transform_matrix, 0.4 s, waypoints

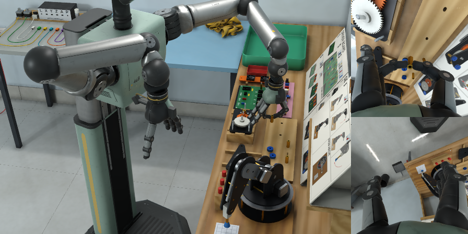R 399 -295 397, 1 0 -100, 0 100 0, 126, tips 0 -75 145, 23 74 147, 0 74 147, -23 74 147. L 494 345 113, -2 -5 -100, 77 64 -5, 6, tips 0 14 128, 23 -86 142, 0 -9 130, -23 -84 143. Camera 1134 -1301 1353, -46 68 -57, 84 54 -4
right matrix: -1.000 0.000 0.006 0.399 0.000 1.000 -0.004 -0.295 -0.006 -0.004 -1.000 0.397; gripper: 0.126; thumb: 0.000 -0.075 0.145; index: 0.023 0.074 0.147; middle: 0.000 0.074 0.147; ring: -0.023 0.074 0.147
left matrix: -0.636 0.771 -0.019 0.494 0.771 0.635 -0.049 0.345 -0.026 -0.046 -0.999 0.113; gripper: 0.006; thumb: 0.000 0.014 0.128; index: 0.023 -0.086 0.142; middle: 0.000 -0.009 0.130; ring: -0.023 -0.084 0.143

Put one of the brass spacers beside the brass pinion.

right matrix: -1.000 0.000 0.006 0.399 0.000 1.000 -0.005 -0.295 -0.006 -0.005 -1.000 0.396
left matrix: -0.476 0.879 -0.027 0.365 0.879 0.474 -0.043 0.419 -0.025 -0.044 -0.999 0.117; gripper: 0.000; thumb: 0.000 0.003 0.121; index: 0.023 -0.090 0.139; middle: 0.000 0.008 0.118; ring: -0.023 -0.088 0.140
